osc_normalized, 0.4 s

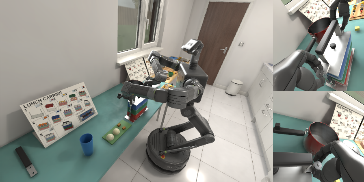R 370 65 192, 17 6 -98, 54 -84 4, 18, tips 15 30 124, 24 60 125, 7 65 126, -10 42 57, -22 41 52. L 471 257 189, -15 -9 -98, -32 95 -3, 17, tips 15 -30 124, 24 -63 125, 6 -62 124, -10 -43 56, -22 -42 51. Base. Camera 363 1037 764, 8 -85 -51, -99 -14 9

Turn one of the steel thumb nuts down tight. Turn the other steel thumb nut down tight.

[-0.001, -0.002, 0.002, 0.004, 0.010, -0.026, 0.96, 0.003, 0.064, -0.021, -0.005, -0.023, -0.011, -0.004, -0.033, -0.016, 0.000, 0.000, 0.000, 0.000, 0.000, 0.000, -0.003, -0.001, 0.001, 0.000, 0.004, -0.021, 0.96, 0.007, -0.063, -0.027, -0.006, 0.037, -0.014, 0.000, 0.032, -0.015, 0.000, 0.000, 0.000, 0.000, 0.000, 0.000, 0.000, 0.000, 0.000]
